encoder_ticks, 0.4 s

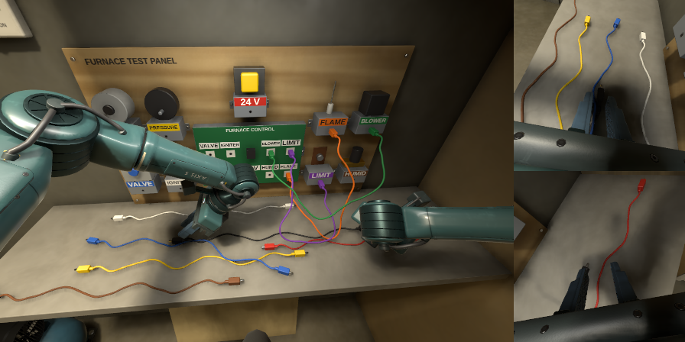R joints 91 55 -112 125 -142 95 -50, 453 -311 62, 50 -50 -71, -77 -63 -10, 34. L joints 103 8 -128 86 -85 100 -16, 458 179 60, -4 72 -69, 100 6 0, 20. Torso joints 386. Base. Head 0 35. Camera 117 0 481, 81 0 -58, 0 -100 0
3079,2672,772,3470,437,3130,1480,34,3217,2137,590,3021,1079,3187,1869,20,386,0,0,2048,2048,2451

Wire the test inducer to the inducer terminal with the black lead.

3060,2642,763,3400,402,3045,1425,34,3192,2162,571,3007,1060,3161,1866,20,386,0,0,2048,2048,2451
